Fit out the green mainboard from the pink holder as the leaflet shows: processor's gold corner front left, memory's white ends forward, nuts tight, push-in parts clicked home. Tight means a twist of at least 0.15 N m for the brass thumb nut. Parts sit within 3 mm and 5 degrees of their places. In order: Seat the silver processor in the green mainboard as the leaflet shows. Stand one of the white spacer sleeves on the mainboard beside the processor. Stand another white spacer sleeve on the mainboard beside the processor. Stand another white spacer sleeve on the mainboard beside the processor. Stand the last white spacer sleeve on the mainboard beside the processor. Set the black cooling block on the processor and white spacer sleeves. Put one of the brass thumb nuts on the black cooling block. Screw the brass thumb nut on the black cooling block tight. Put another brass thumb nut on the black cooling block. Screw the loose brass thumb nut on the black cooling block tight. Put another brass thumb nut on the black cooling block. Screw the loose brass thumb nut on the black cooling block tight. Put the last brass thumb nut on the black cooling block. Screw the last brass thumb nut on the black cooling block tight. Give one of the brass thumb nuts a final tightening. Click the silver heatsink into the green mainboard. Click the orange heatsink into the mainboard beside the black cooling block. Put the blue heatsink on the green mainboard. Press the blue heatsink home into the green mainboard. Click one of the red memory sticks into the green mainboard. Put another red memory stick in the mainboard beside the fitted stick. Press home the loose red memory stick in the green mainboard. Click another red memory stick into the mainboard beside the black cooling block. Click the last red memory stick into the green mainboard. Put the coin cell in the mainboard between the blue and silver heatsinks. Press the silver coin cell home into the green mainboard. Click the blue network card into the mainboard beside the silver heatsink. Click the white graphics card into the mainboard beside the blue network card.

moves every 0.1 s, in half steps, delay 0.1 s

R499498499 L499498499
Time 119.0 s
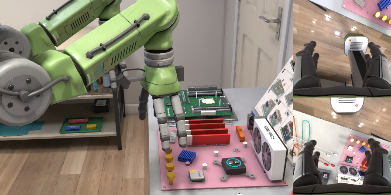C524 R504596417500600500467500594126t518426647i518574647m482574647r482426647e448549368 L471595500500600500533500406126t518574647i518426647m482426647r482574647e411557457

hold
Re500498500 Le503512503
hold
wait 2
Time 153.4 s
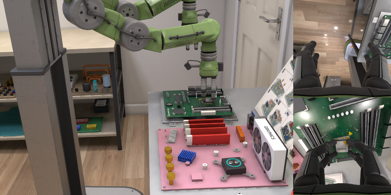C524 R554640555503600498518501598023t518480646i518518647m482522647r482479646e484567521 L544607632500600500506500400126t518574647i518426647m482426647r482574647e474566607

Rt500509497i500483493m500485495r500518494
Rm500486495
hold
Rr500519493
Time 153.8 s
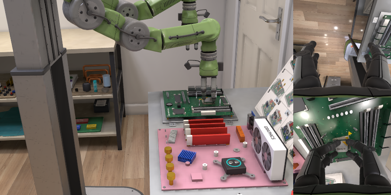C524 R555639555503600498518501598011t518490643i518517646m482518646r482480647e485567521 L544607633500600500506500400126t518574647i518426647m482426647r482574647e474566607

hold
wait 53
R496496496500492500500
R494490497501484501500
R494488500501478504500
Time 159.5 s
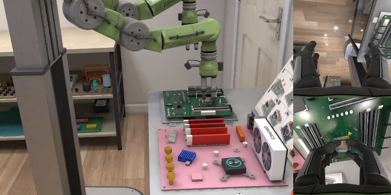C524 R554639555503600499515501599008t518491643i518515646m482518646r482479647e484567520 L544607632500600500506500400126t518574647i518426647m482426647r482574647e474566607

R496488504503476506500t500503499i500487495m500486495r500520492
R497494503503484503500t500504499r500508498
Rt500495503i500508505m500507504r500493505
R499498499500498500500t500498503i500505505m500504504r500496504
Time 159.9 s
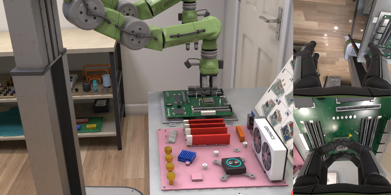C524 R554637556500600500502500600000t518491643i518503642m482507642r482495642e485566521 L544607632500600500506500400126t518574647i518426647m482426647r482574647e474566607

Rt500499503i500503504m500502503r500498503
Rt500502501i500498501m500498501r500502501
Rt500504500i500496500m500496500r500504500
Rt500505500i500496500m500496500r500504500
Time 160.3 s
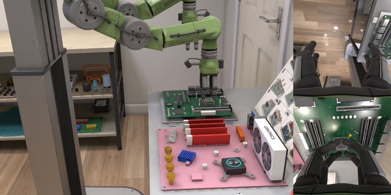C524 R554637556500600500501500600003t518489647i518508646m482511646r482492646e485566521 L544607632500600500506500400126t518574647i518426647m482426647r482574647e474566607

Rt500505500m500496500
Rt500504500m500496500
Rt500503499i500495498m500496499r500504499
Rt500504498i500492497m500494498r500507498
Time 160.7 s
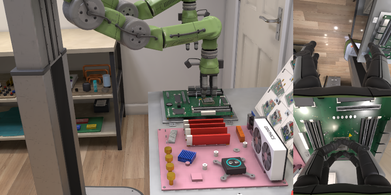C524 R554637556500600500501500600000t518493647i518506647m482507647r482495647e485566521 L544607632500600500506500400126t518574647i518426647m482426647r482574647e474566607

Rt500505498r500507497
hold
R497496497t500504498
R497484494t500500498i500498498m500498498r500501498
R495474486t500493499i500507499m500506499r500493499
R493472460501498501500t500489500i500513500m500510500r500487500
R490480433500494503500m500510501
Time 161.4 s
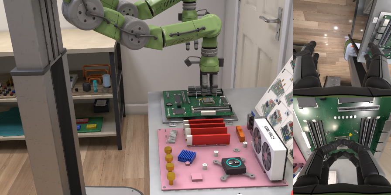C524 R554635555500600500501500600000t518491646i518506646m482508646r482493646e484566520 L544607632500600500506500400126t518574647i518426647m482426647r482574647e474566607

R488488410498490504500
R485494397498488507500t500499500e480496461 Le503502500
R485496389498488507500m500501500
R486496390498488507500
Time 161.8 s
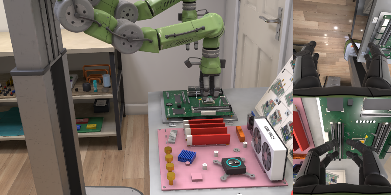C524 R551632538498600500495500600020t518482647i518518647m482518647r482482647e480567512 L544607632500600500506500400126t518574647i518426647m482426647r482574647e474566607

R486498390498486507500
R486496390498484507500
R485496389497484508500
R485498389497486508500
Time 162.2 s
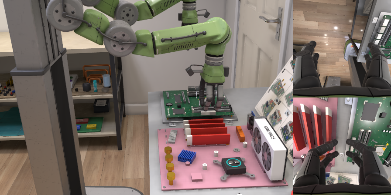C524 R548631516493600500485499599020t518482647i518518647m482518647r482482647e476566505 L544607632500600500506500400126t518574647i518426647m482426647r482574647e474566607

R485496392497486508500
R485496392495486507500
R486496390497486506500
R488498392497486506500
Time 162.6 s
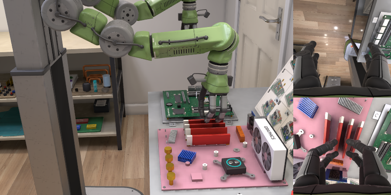C524 R545630490488599497474499597020t518482647i518518647m482518647r482482647e476565497 L544607632500600500506500400126t518574647i518426647m482426647r482574647e474566607

R487504398497488506500
R488510407496490504500
R489524432497494503500
R493532454497496503500
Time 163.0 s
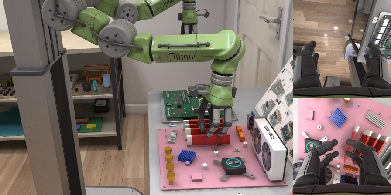C524 R543631472485599496467499594020t518482647i518518647m482518647r482482647e477564493 L544607632500600500506500400126t518574647i518426647m482426647r482574647e474566607

R495532477
R499524493
hold
R499502501
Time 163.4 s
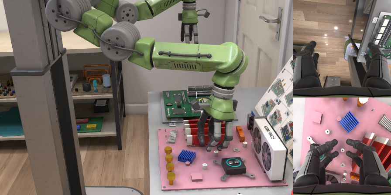C524 R542638466483598494466499594020t518482647i518518647m482518647r482482647e479565491 L544607632500600500506500400126t518574647i518426647m482426647r482574647e474566607

hold
hold
hold
hold
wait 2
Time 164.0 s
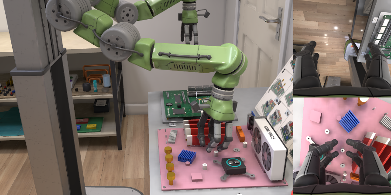C524 R542638466484598494466500594020t518482647i518518647m482518647r482482647e479565491 L544607632500600500506500400126t518574647i518426647m482426647r482574647e474566607

hold
R497500503
hold
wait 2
R497512500e500518500
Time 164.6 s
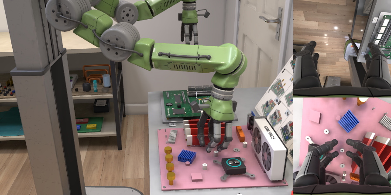C524 R542638466484598494466500594020t518482647i518518647m482518647r482482647e478565491 L544607632500600500506500400126t518574647i518426647m482426647r482574647e474566607

R499526501e500520500
R499528501500498500500e503514500
R500520500e503502500
hold
